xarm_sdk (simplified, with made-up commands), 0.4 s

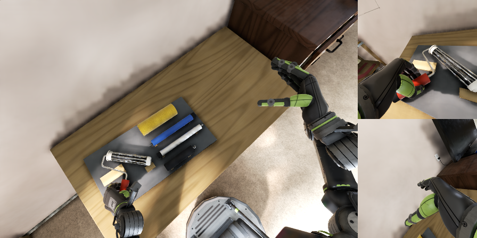R 440 -282 1261, 90 39 -20, 43 -88 20, 96, tips 15 -12 123, 21 106 124, 4 106 125, -13 107 122, -28 104 102. L 566 215 847, 22 -28 -93, -83 -55 -3, 24, tips 16 -26 124, 20 -65 125, 4 -65 125, -13 -63 122, -28 -62 110. Base. Camera 387 64 1668, 29 -25 -92, -66 -76 0
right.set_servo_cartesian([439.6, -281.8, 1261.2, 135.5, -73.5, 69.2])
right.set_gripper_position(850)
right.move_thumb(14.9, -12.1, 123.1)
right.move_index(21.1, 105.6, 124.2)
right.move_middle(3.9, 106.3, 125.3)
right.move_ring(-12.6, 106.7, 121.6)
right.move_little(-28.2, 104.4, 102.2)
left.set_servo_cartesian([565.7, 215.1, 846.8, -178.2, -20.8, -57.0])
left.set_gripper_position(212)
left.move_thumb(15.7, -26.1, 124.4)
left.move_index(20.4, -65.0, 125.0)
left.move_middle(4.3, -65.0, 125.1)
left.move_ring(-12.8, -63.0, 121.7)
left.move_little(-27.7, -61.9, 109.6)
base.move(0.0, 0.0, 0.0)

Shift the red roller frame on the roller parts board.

right.set_servo_cartesian([439.5, -281.8, 1261.1, 135.3, -73.5, 69.3])
left.set_servo_cartesian([555.8, 215.4, 839.5, -175.2, -21.4, -65.0])
left.set_gripper_position(77)
left.move_thumb(15.2, -54.2, 114.3)
left.move_index(20.1, -50.1, 120.1)
left.move_middle(4.7, -58.0, 122.8)
left.move_ring(-12.4, -59.2, 120.6)
left.move_little(-27.8, -61.8, 109.7)
base.move(-0.1, 0.1, 0.0)
